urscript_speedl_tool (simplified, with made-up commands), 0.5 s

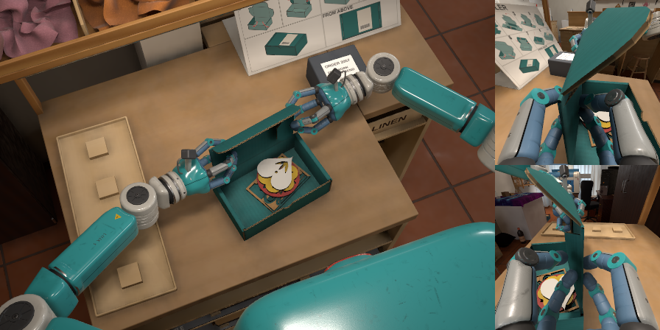R 66 1025 616, -89 18 -43, -19 71 68, 27, tips 0 -25 120, 16 0 118, 0 16 119, -9 0 118. L -59 1024 541, 78 18 60, 53 -70 -48, 12, tips 0 10 118, 15 0 119, 0 -16 120, -11 0 119. Base. Camera 1168, -2 89 45, 100 2 0

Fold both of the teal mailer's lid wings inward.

right: speedl(in_tool([0.000, 0.000, 0.000, 0.00, 0.00, 0.00]), a=5)
right: rq_move(250)
right: set_thumb([0.000, 0.013, -0.005])
right: set_index([-0.017, 0.000, -0.010])
right: set_middle([0.000, -0.018, -0.011])
right: set_ring([0.015, 0.000, -0.012])
left: speedl(in_tool([-0.001, 0.000, -0.001, 0.00, 0.00, 0.00]), a=5)
left: rq_move(255)
left: set_thumb([0.000, -0.004, -0.004])
left: set_index([-0.008, 0.000, -0.007])
left: set_middle([0.000, 0.008, -0.007])
left: set_ring([0.007, 0.000, -0.005])
set_base([0.000, 0.000, 0.000])
